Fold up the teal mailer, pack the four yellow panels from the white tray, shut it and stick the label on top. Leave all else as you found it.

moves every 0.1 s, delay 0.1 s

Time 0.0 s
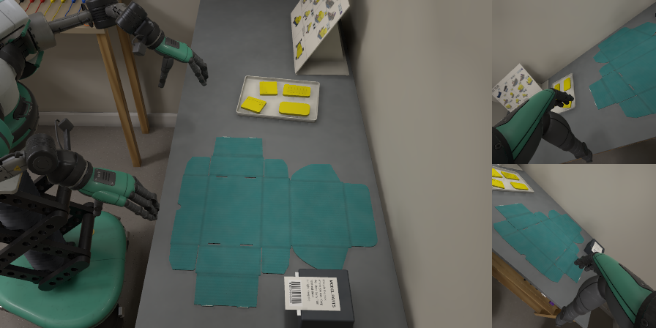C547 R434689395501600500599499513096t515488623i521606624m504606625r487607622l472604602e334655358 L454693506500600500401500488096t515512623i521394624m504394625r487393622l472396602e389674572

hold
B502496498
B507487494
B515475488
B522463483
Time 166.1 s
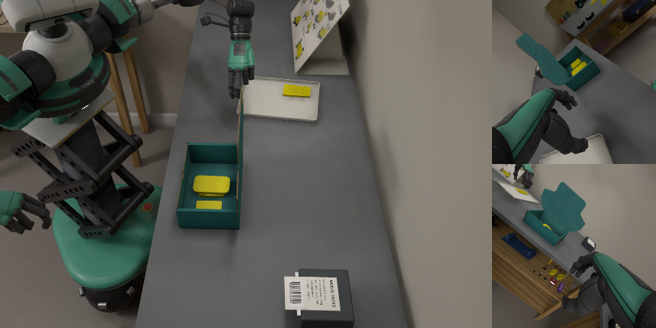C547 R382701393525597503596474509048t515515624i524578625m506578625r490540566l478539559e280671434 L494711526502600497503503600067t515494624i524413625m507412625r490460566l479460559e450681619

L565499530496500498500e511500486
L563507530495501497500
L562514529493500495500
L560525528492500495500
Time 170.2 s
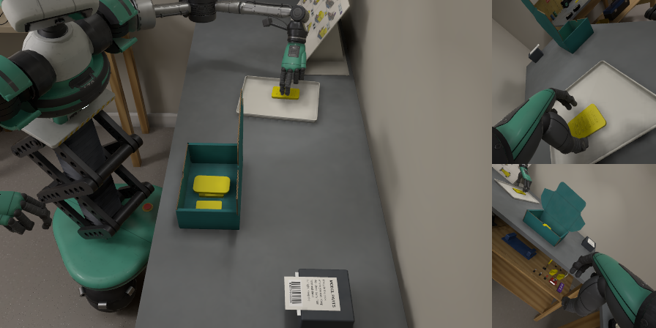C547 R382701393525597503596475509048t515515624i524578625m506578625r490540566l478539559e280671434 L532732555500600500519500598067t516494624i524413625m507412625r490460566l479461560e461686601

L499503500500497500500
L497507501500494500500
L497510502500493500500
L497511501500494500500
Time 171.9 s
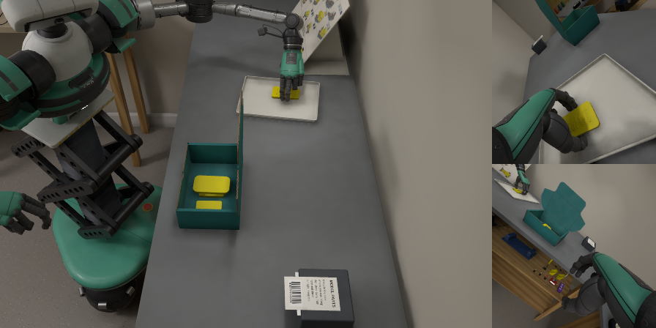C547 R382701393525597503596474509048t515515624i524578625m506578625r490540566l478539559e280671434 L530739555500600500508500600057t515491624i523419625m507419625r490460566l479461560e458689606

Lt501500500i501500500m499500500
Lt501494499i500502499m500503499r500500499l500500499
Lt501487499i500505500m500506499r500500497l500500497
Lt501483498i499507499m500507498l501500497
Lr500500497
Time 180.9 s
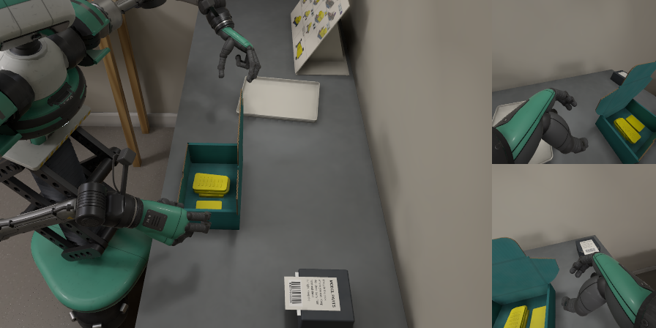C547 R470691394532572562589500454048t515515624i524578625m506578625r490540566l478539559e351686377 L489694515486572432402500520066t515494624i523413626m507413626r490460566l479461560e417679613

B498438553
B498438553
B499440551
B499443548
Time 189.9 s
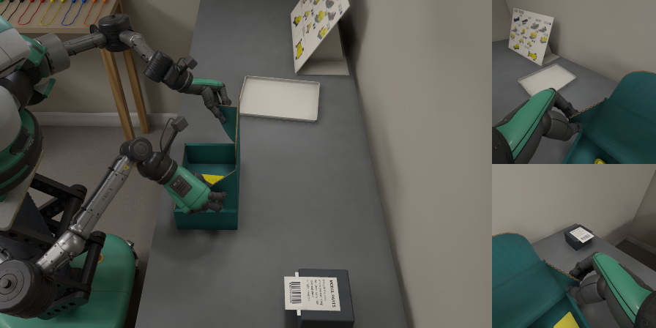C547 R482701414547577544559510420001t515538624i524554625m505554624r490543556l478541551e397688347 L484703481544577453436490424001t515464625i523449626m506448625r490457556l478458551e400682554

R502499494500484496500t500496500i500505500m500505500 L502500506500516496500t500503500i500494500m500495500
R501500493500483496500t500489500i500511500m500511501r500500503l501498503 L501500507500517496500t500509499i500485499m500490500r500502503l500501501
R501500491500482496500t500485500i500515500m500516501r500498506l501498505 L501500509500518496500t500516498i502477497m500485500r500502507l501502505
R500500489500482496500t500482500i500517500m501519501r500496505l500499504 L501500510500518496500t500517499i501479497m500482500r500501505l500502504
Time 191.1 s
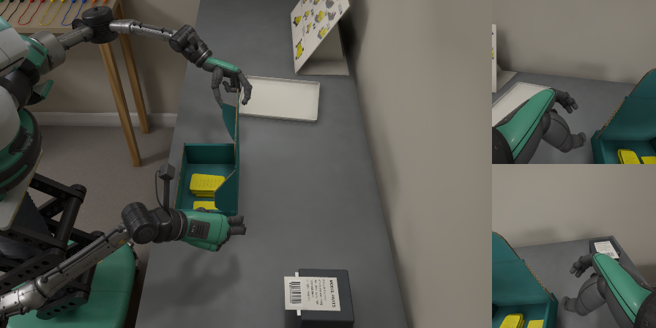C547 R485701398522572566595500469048t515515624i523578625m506578625r490540565l478539558e379688333 L489703497518572433403500474048t515485624i524421625m506422625r490459565l479461559e385684567

R519500509500497500500l501500501 L518499489500503500500
R509499509 L509498490r500501501
R503499505
hold
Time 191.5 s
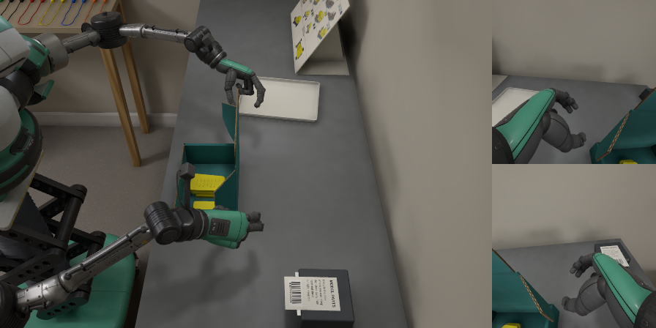C547 R494701400518572567596500473048t515515624i523578625m506578625r490540566l479539559e387690339 L498703494514572432402500479048t515485624i524421625m506422625r490460566l479461559e392685562

hold
hold
hold
R500499508500499500500 L491500491500499500500
R498499515 L484500483500498500500
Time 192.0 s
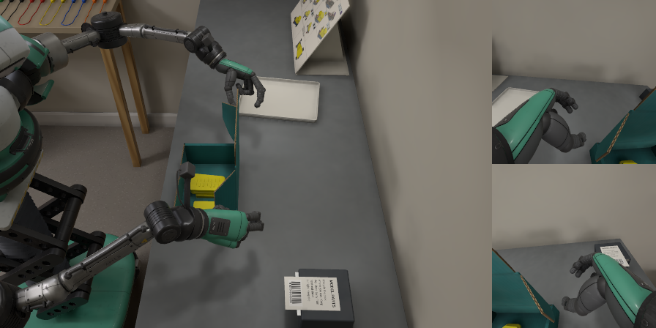C547 R494701401519572567596500473048t515515624i523578625m506578625r490540566l479539559e387690339 L498703494515572432402500479048t515485624i524421625m506422625r490460566l479461559e392685561

R493499517 L482500483500497500500
R488499513500501500500 L486499487500497500500
R487499511500503500500 L489499489500497500500
R488499512500503500500 L490499488500497500500
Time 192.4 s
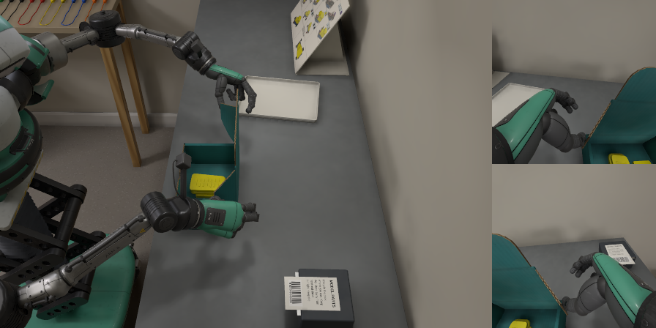C547 R491701407519572567596500473048t515515624i523578625m506578625r490540566l479539559e387690339 L491703488518572433403500475048t515484624i524421625m506422625r490460566l479461559e391685563

R490500513500503500500 L492500488500497500500
R492500515500503500500 L494500487500498500500
R495500516500503500500e504497503 L496500486500498500500t501501501
R498500517500502500500 L498500486500497500500
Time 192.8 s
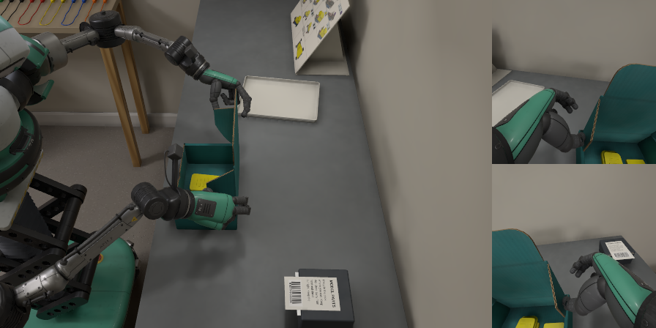C547 R488701411522572566595500469047t514516624i523578625m506578625r490540566l479539559e387690339 L489703484520572433404500472048t514484624i524421625m506422625r490460566l479461559e391685563

R500500516500502500500 L500500486500497500500
R501500516500503500500t502499500 L501500486500497500500
R504500515500501500500 L503500485500499500500t502500500e509498492
R506500515500498500500t503498500 L506500485500502500500t503500500
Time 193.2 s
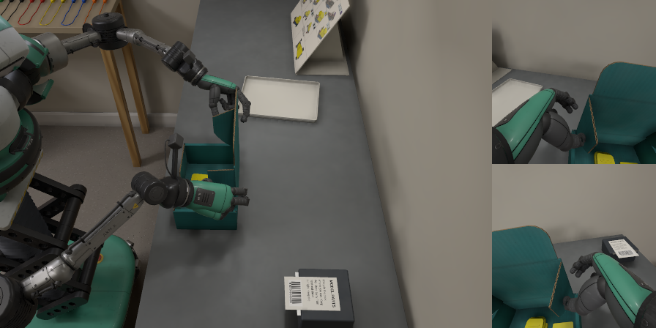C547 R488701418525572565594500465047t514517624i523578625m506578625r490540566l479539559e389690341 L489703477523572434405500468049t514485625i524421625m506422625r490460566l479461559e394685560

R508500514500494500500 L508500486500506500500
R509500513500491500500 L508500487500509500500
R507500508 L506500492
Rt503499501 L503500497500503499500
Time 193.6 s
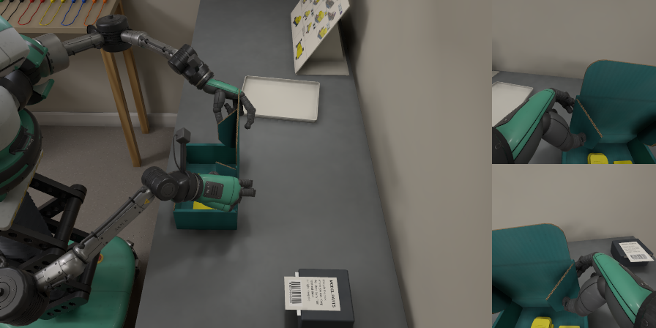C547 R491701424518572567597500474048t514515624i523578625m506578625r490540566l479539559e394690345 L492703472516572432403500476049t515485625i524421625m506422625r490460566l479461559e398685556

R500499500500500500500 L500499499t502500500
hold
L500500500500499500500
L500500500
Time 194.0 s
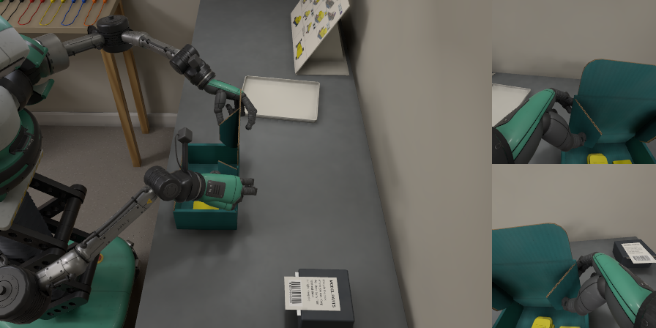C547 R491701424517572567597500475049t515514625i523578625m506578625r490540566l479539559e394690346 L492703472516572432402501478048t515485625i524421625m506422625r490460566l479461559e398685556

hold
R500500501t501500500i500497500m500497500 Lt501497500i500503500m500502501
R501500502t500500499i500492500m500492500 L501500497t500492500i500508500m500508501
R502501503i500488500m500488500 L502500494t500488500i500512500m500511500
R502501504i500488500m500488500 L502500494t500489500i500512500m500513500
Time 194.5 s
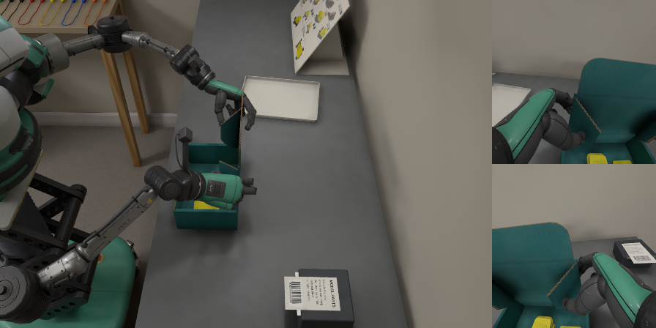C547 R491701424518572567597500475046t515514625i523575625m506575625r490540566l479539559e394690346 L492703471516572432403501477043t515482624i524424625m506424626r490460566l479461559e398685556

R501500504t501502500i500498500m500499500 L501500495m500501499
R501500504t501508500m500502499r500500499l500500499 L500500496t501492498i499501499m500504498r500499499l500500499
R501500503t501508500r500500498 L500500496t502482495i499505498m500508496r500500497l501500497
R501500503t501509499i500498499m500498499r500500497l500500498 L500500497t503476491i498509496m499513495
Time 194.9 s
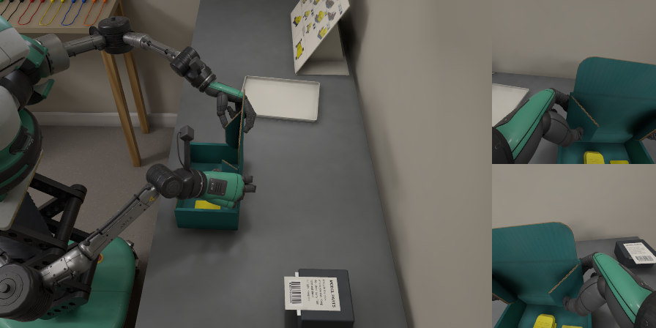C547 R492701426517572567597500475037t514516624i524568625m506568625r490540566l479539559e395690347 L493703469516572432403500477028t514474625i524433626m506430625r490460566l479461559e400685554

R500500502t501506499m500496499 L500500497t503484494i499509497m499511496r500500497
R500500502i500496500m500495500r500500498l500500498 L500500497t502495498i499505498m500507498r500500497l501499497
R500500502t501505500i500497500m500495499r500501498l500501498 Lt501497500i500506499m500507499r500500497
R500500503t501506500i500497500m500494499r500500497l501501498 L500500497t500497500r500500497
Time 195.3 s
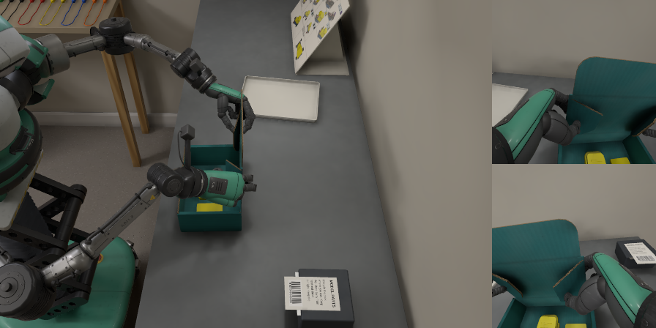C547 R492701427518572567597500475028t514523623i524565625m506567625r490540563l478539557e396691347 L493704468516572432403501477007t516461620i522440623m506438622r490460562l479461555e400685554

R500500503t502508499i499496499m500494498l501501498 L499500497r500500497l500500498
Rt502509499i499496499m500493499r500500497l501501498 Lt500493497l500500498
Rt502508498i499496499l500500498 Lt500489497i500506499m500507498r500499497
Ri500497500m500494499r500501497l500500498 Lt500492498i500504500m500506499l500499498
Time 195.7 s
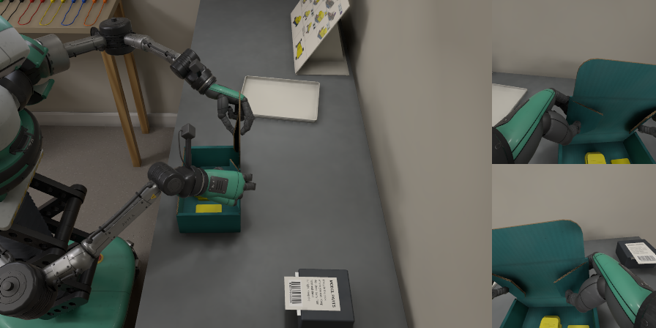C547 R492701427518572567597500475019t515529623i523562624m506563624r490541560l479541554e396691348 L493704467516572432403501477005t515462621i523442623m506440623r491460559l479460553e400685553

Rt501506499i500497500m500494498l500500498 Lt499497500i500502500m500504500
Ri500497500m500494498l500501498 Li500502500m500504500r499499499
Rt500505499m500494498r499501498 Lt498500500i500499500m500502500l500499499
R499499501t500505499i500498500 Lt498501501i500499501m500501500r499499499
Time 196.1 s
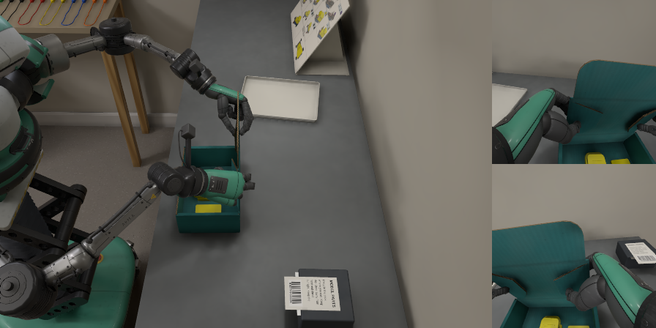C547 R492701427518572567597500475012t515532623i523558624m507560624r490541557l478541552e396691348 L493703467516572432403501477004t515462622i523444623m506442624r490459557l479459551e400685553

Rm499495499 Lt498501501i500498501r500498500l500499500
R499499501t500503500r500501499 Lr500499501l500500502
Rt500502500 Lt501500500m501500500r500500502
Rt501501500m500496499r500501500 Lt501500500r500501503l501501503
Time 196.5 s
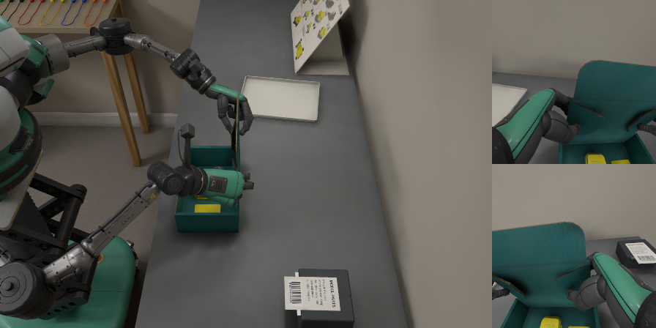C547 R492701428518572567597500475009t515533623i523556624m506558624r490542556l478542551e396691348 L493703467516572432403501477008t513465624i523442624m506442624r490457557l478458552e400685553

Rt501500501m500497500r500500501l500500501 Lt502501501i500499501m500500501r500501503l501501503
Rt501499501i501501501m500498500r500499502l501499502 Lm500500501r500501503l501501503
Rm500499500r500499503 Li500499500r500501503l500501503
Rt500501500i500499501m500497500l501499502 Lt502500500r500501503
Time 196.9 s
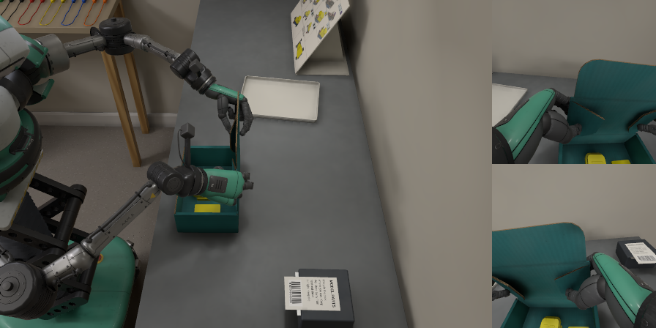C547 R492701428518572567597500475011t514532624i523557625m506558625r490542557l478541552e396691348 L493704468516572432403501477011t513467624i523441625m506441625r490459561l479460555e400685553

Rt500502499r500500502 Li501499500l500501502
Rt500502500l500500502 Lr500500502
Rt501501500r500499502
R500500499m500498499r500500501l500500501 L501499498t501500500i500499501m500499500l500500501
R500500494t500500499m500499500r500500499l500500499 L501499495t501505500i500494501m500494500r500500501
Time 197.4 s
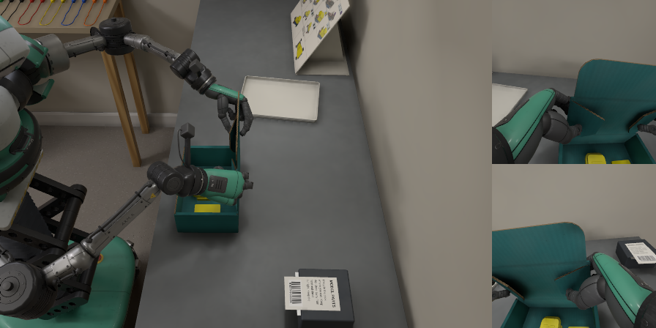C547 R492701428518572567597500475011t514531624i523556625m506558626r490542560l478540554e396691348 L493704468516572432403501477012t514467624i524440625m507441626r490460564l479461557e400685553

R500500491t500499500i500501500m500501500 L500499494t501513500i500486500m500487500r500500502l500500502
R499500491t500499500i500502500m500502500 L499499497500499500500t501516500i500484500m500485500
R498499494500502500500t500498500i500503500m500503500 L498499501500498500500t501514500i500487500m500487500
R497499495t500498500i500503500m500503500 L497499504500497500500t502510500i500493500
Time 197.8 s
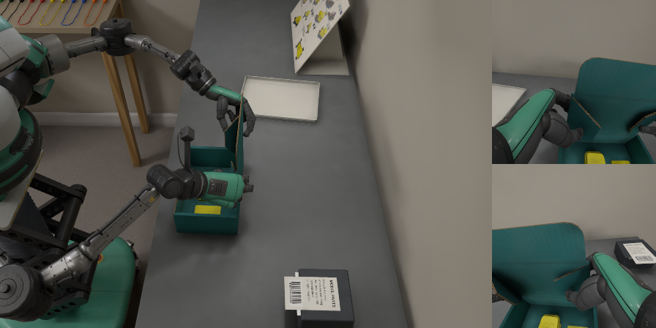C547 R492701425518572567597500475013t514530624i523557625m506559626r490542559l478540554e395691347 L493704466516572432403500477028t514475625i524431626m507432626r490460565l478461559e401685552

R495499494500503500500t500494500i500510500m500509500r500500502l501500501 L495499507500497500500t502507499
R493499491500504500500t501487500i500513499m500515499l500500502 L493499510500496500500
R492499487500505500500t501482499i500519499m500519498l500500503 L492499512500495500500
R492499483500504500500t502483499i500513500m500511499r500500502l500500503 L493500517500495500500t500498501
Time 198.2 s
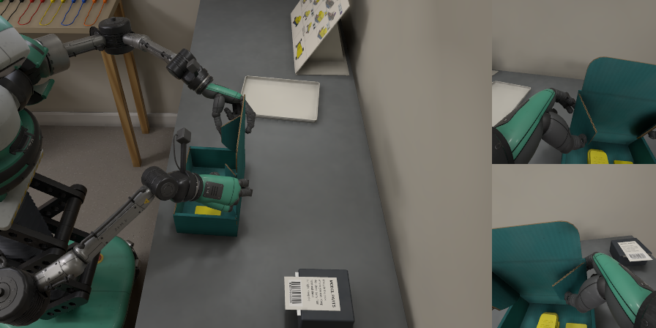C547 R490701422520572566595500470030t514522624i523566625m506569626r490541561l478540555e393691344 L491703469520572433404501472052t515488624i524422626m507422626r490459566l478461560e399685555

R495500479500504500500t502487499i501507501m500504500r500500502e488495488 L496500521500496500500t500496501e489496513
R499500477t501495500m500499501r500500502 L500500524
R500499478t500503501m500498500r500500502l500500501 L499497524
R494499482t499507501i500499500m500499500r500500502 L488490523501500500500
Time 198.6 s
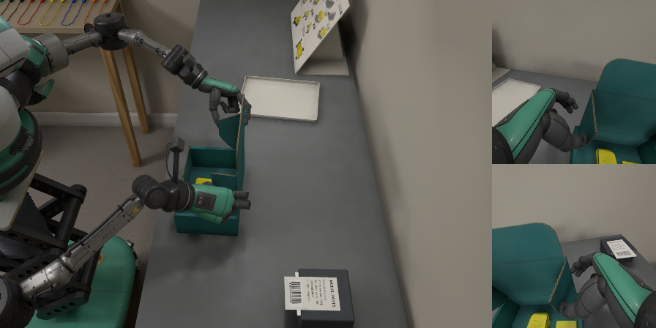C547 R488701414524572565594500465059t516505623i524579626m506579625r490541563l478540558e388689340 L489703477523572434406501467049t516486625i524421626m507422626r490459566l478461560e395684559

R486500486t500507501 L476481518504501499500
R478499488499499499500t500506500r500499501l501499501 L472469505512503495500t499500500
R475500489498497499500t500504500r500499501 L475463490519505491500
R474502493496495498500t500503500 L481462478523506489500
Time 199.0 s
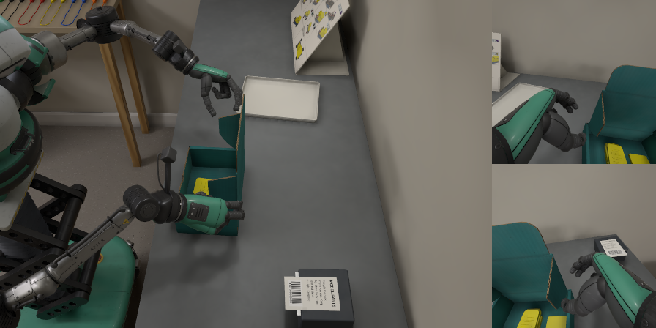C547 R485701408524572565594500465052t515512625i524578626m506579625r490541565l478540558e382689335 L483698484524574437405503468048t516485625i524421626m507422626r490459566l478461560e389681565

R474505498494492498500 L486464474523506489500e519476482
R474506503492491497500r500500501 L488465474523506490500
R474505506492490496500 L488465474524506489500
R474506507492490496500 L488465471524506489500
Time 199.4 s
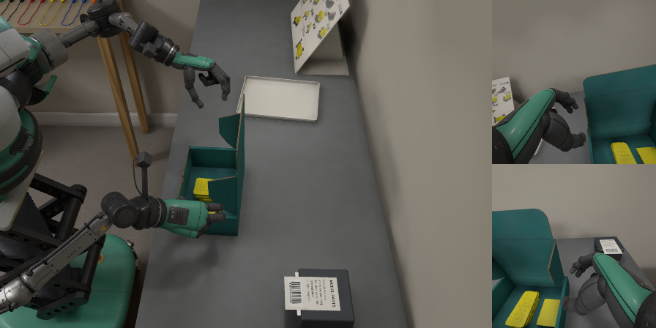C547 R474702406521575562596495473048t515515625i524578626m506579625r490540565l479539559e374687330 L476683476532586460405526480048t515485625i524421626m507422626r490459566l478461560e395672559

R474506507492490497500 L494465466521505490500
R475506507492490497500 L506468459514503493500
R477505506492490497500 L517473456508502496500e522477454
R481505505493492497500 L519481462
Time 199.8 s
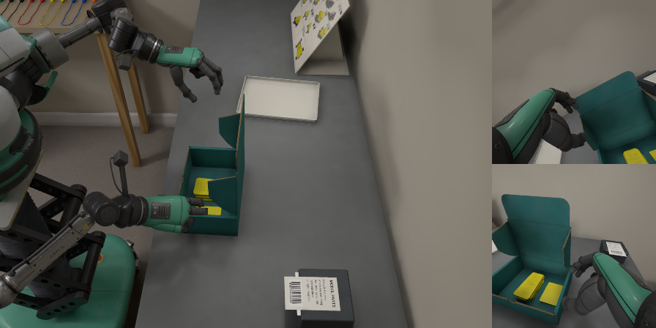C547 R463705408518581555598487488048t515515625i524578626m506579625r490540566l479539559e367686327 L474669465542590486409542498048t515485625i524421626m507422626r490459566l478461560e404662545

R486503504496494498500 L515487474
R493501503498497499500 L508494488
hold
hold
